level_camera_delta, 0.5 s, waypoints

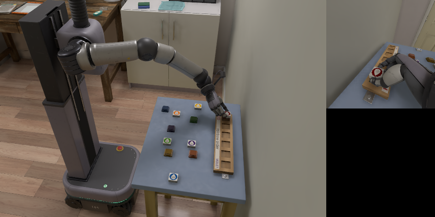R 268 805 920, 67 72 -18, -19 -7 -98, 19, tips 13 17 105, 12 61 106, 5 36 61, -9 34 55. Base. Camera 851, -1 64 76, 100 1 0

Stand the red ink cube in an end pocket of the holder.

R501505500500500499497t500501500i500498500m500500500r500500500 B500500500
